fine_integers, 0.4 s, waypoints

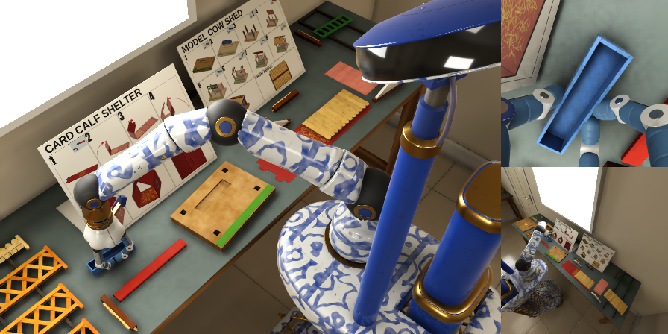R 504 393 22, 1 1 -100, -99 13 0, 23, tips 0 -29 147, 9 12 142, -9 12 143. Base. Camera -253 730 1207, 44 -49 -75, -74 -67 0
50436,39304,2223,-20679,23529,40,2300,0,-2881,14693,923,1166,14228,-904,1175,14266,0,0,0

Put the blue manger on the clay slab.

50446,39317,3393,-20680,23531,41,800,0,-1313,14150,573,298,13920,-500,218,13885,-11,-17,0
